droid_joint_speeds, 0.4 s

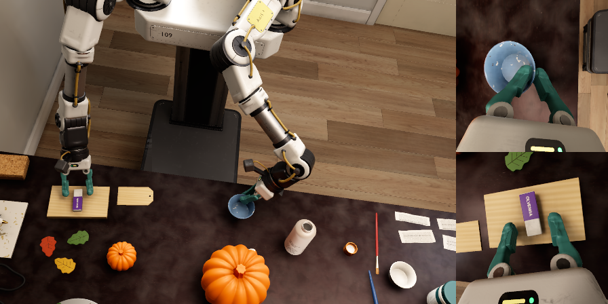R joints 17 67 -2 94 129 26 24, 555 -282 33, 61 13 -78, 22 -97 2, 44. L joints -31 93 -62 85 -63 -86 -173, 522 162 54, 15 -55 -82, -91 24 -33, 2. Torso joints 686. Camera 1098 3 1126, -55 8 -83, -7 99 14

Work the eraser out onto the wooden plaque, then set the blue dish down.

[0.04, -0.36, -0.01, 0.37, -0.05, 0.02, 0.00, 0.38, 0.03, 0.15, 0.00, -0.08, 0.13, -0.03, -0.01, 1.00, -0.007]
